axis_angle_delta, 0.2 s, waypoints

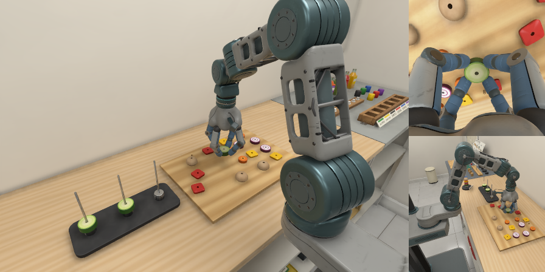R 583 -109 74, 0 0 -100, 96 28 0, 35, tips 0 -28 157, 27 0 157, 0 26 157, -26 0 157. Base. Camera 115 343 516, 67 -53 -52, -62 -78 -1

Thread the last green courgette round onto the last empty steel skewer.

position: -0.1 2.3 1.6; gripper: 2.0; thumb: 0.0 1.1 -0.4; index: -1.8 0.0 -0.8; middle: 0.0 -1.8 -0.7; ring: 1.9 0.0 -0.8
base: 0.0 0.0 0.0
